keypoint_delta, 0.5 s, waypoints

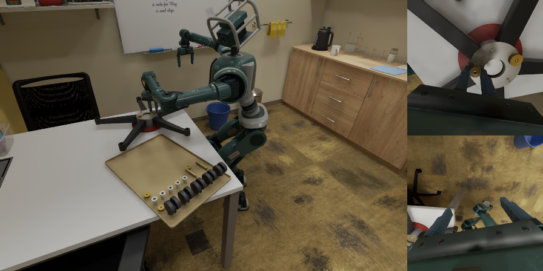R -138 501 1717, -1 100 0, 76 1 65, 110. L -308 639 1225, 0 100 0, -99 0 11, 25. Base. Camera 733, 0 56 83, 100 1 0

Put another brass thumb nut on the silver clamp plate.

R500501500 L499506499535501535467500467 B500500500
